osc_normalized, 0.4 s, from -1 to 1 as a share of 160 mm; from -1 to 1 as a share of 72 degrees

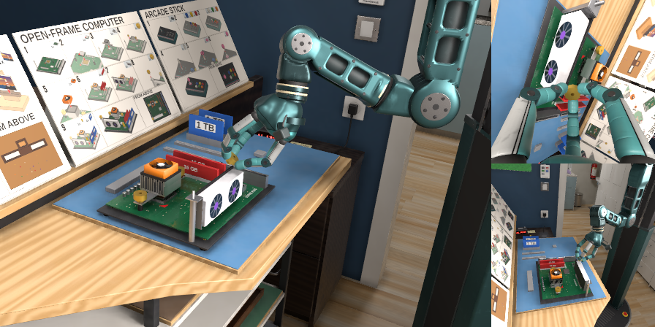R 420 -17 141, 64 -7 -76, 64 -51 58, 19, tips 0 -19 152, 15 9 153, -16 9 152. Base. Camera 478 946 563, -8 -91 -41, -100 5 7

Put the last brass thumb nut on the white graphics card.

[0.083, 0.193, -0.008, 0.126, 0.083, -0.171, 0.94, 0.000, 0.000, 0.000, 0.006, -0.003, 0.000, 0.000, 0.000, 0.000, 0.000, 0.000, 0.000]
